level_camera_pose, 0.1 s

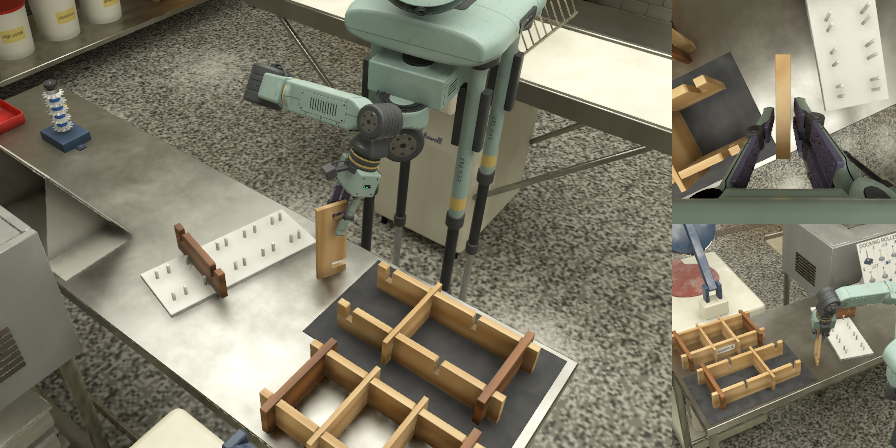R 13 915 1055, -32 93 -16, -44 0 90, 24. Base. Camera 1921, 1 66 75, 100 -1 0
R503729514468593484456500590024 B500500500

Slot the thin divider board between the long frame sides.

R502728513487599494456500590024
